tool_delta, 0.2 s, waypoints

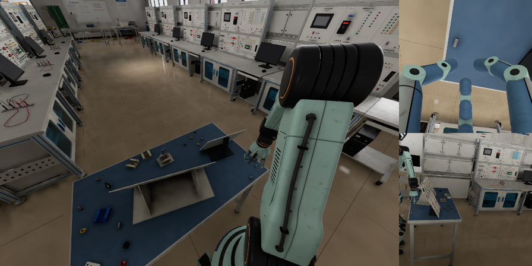R 293 607 424, -1 100 0, -30 0 95, 26, tips 0 -21 146, 18 11 146, -18 11 146. Base. Camera 748, 0 68 74, 100 0 0

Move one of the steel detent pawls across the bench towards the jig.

R480491556500498490499i500500500m500500500 B500500500
